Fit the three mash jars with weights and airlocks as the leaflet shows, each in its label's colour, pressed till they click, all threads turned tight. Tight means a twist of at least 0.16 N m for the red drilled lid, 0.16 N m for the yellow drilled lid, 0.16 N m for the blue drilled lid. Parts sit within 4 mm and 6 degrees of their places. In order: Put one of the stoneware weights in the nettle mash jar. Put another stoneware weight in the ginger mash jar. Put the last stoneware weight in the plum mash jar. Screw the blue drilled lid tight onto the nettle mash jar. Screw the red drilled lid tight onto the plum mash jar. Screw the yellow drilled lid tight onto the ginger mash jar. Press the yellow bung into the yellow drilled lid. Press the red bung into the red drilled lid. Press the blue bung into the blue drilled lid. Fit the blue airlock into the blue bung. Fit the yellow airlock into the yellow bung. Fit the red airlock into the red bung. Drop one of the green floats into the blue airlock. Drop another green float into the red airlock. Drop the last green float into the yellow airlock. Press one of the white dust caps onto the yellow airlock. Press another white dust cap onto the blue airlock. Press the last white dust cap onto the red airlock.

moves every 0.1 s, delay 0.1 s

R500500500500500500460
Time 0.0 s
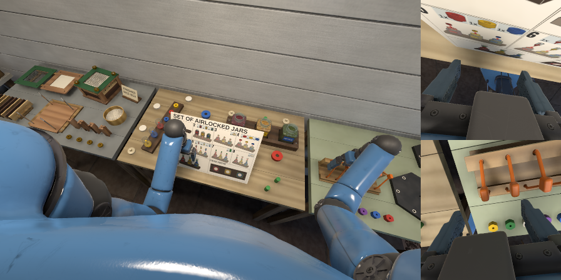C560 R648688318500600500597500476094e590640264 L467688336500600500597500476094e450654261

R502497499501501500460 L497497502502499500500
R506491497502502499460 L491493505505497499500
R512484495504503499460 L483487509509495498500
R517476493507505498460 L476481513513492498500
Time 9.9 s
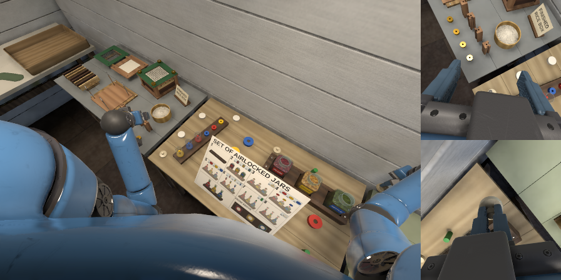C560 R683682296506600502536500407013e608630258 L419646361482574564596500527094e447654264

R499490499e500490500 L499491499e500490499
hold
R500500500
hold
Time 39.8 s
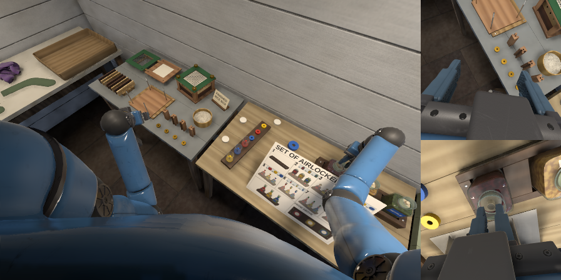C560 R652686325499600500570500429017e594634270 L419646361482574564596500527094e447654264

R480488506500496499540
R475484508500494499540
R477486507500495500540
R483490505500496500531
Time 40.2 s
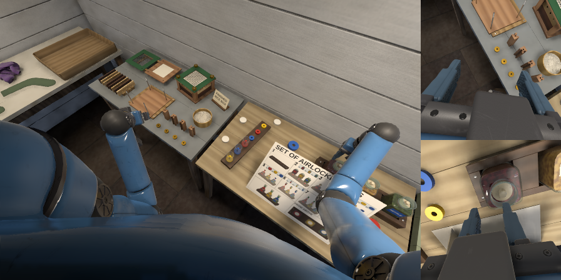C560 R645681327501600500574500433045e590637270 L419646361482574564596500527094e447654264

R491495503
hold
hold
hold
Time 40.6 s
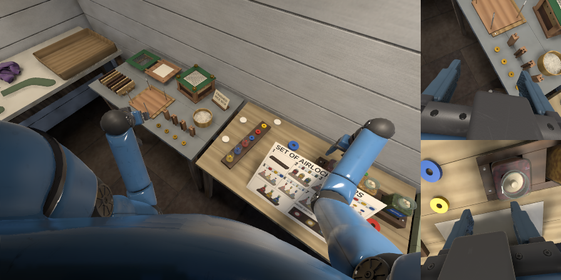C560 R640679329501600500576500436069e588638270 L420646361482574564596500527094e447654264

hold
hold
B500497500
B503489500
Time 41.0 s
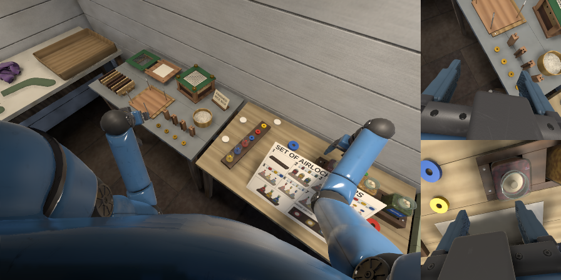C560 R640679329501600500576500436076e588638270 L420646361482574564596500527094e447654264

B507476500
B511463501
R507504500 B514453501
B517446500
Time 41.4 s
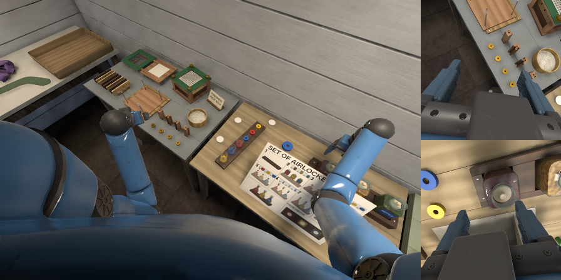C560 R641678329501600500576499436076e588638270 L420646361482574564596499527094e447654264

B517442500
B517442500
B516446501
B515452501
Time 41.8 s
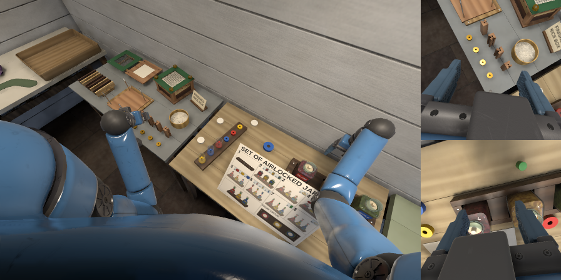C560 R640679328500600500576500435076e584638269 L419646361481574564596500527094e443654263

B512460500
B509469500
B505481500
hold
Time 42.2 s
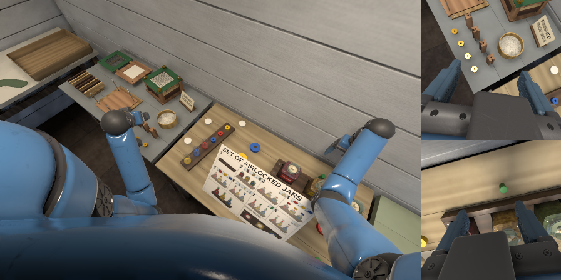C560 R640679328500600500576500436076e586638269 L419646361481574564596501527094e444654264

hold
hold
hold
hold
